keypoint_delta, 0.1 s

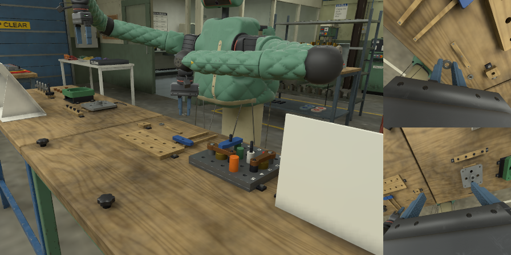R -488 20 1320, 0 100 0, -64 0 77, 110. L -26 297 1128, -1 100 0, -99 -1 12, 22. Base. Camera 382, 0 31 95, 100 -1 0

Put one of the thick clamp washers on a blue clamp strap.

R500499500 L524490450523500494479499502 B500500500
